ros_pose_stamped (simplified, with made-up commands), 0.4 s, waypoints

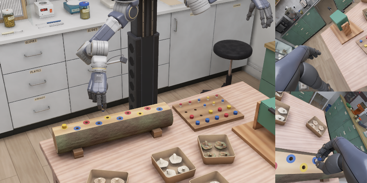R 523 -543 1046, 0 0 -100, 87 -50 0, 4, tips 15 38 124, 24 57 125, 6 56 125, -10 42 58, -22 41 53. L 458 318 1236, 0 0 -100, -100 0 0, 96, tips 15 12 123, 21 -106 124, 4 -106 125, -13 -107 122, -28 -104 102. Base. Camera 1801 -1053 1915, -76 40 -51, 47 88 -1
right_pose: {position: {x: 0.5229, y: -0.5432, z: 1.0457}, orientation: {x: -0.865, y: -0.502, z: 0.001, w: 0.002}}
right_gripper: {position: 0.0037}
right_thumb: {thumb_x: 0.0151, thumb_y: 0.0378, thumb_z: 0.1239}
right_index: {index_x: 0.0237, index_y: 0.0570, index_z: 0.1252}
right_middle: {middle_x: 0.0059, middle_y: 0.0560, middle_z: 0.1248}
right_ring: {ring_x: -0.0101, ring_y: 0.0420, ring_z: 0.0575}
right_little: {little_x: -0.0217, little_y: 0.0412, little_z: 0.0525}
left_pose: {position: {x: 0.4582, y: 0.3184, z: 1.2365}, orientation: {x: 0.707, y: -0.707, z: -0.001, w: 0.000}}
left_gripper: {position: 0.0960}
left_thumb: {thumb_x: 0.0151, thumb_y: 0.0120, thumb_z: 0.1231}
left_index: {index_x: 0.0211, index_y: -0.1056, index_z: 0.1242}
left_middle: {middle_x: 0.0040, middle_y: -0.1062, middle_z: 0.1253}
left_ring: {ring_x: -0.0125, ring_y: -0.1069, ring_z: 0.1215}
left_little: {little_x: -0.0281, little_y: -0.1044, little_z: 0.1022}
base: {forward: 0.0000, left: 0.0000, turn_left: 0.000}

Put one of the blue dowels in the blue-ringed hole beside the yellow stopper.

right_pose: {position: {x: 0.5234, y: -0.6643, z: 1.0447}, orientation: {x: -0.884, y: -0.467, z: 0.000, w: -0.001}}
right_gripper: {position: 0.0000}
right_thumb: {thumb_x: 0.0151, thumb_y: 0.0438, thumb_z: 0.1220}
right_index: {index_x: 0.0227, index_y: 0.0526, index_z: 0.1236}
right_middle: {middle_x: 0.0058, middle_y: 0.0538, middle_z: 0.1239}
right_ring: {ring_x: -0.0105, ring_y: 0.0415, ring_z: 0.0580}
right_little: {little_x: -0.0212, little_y: 0.0408, little_z: 0.0529}
left_pose: {position: {x: 0.4584, y: 0.3184, z: 1.2369}, orientation: {x: 0.707, y: -0.707, z: -0.001, w: 0.000}}
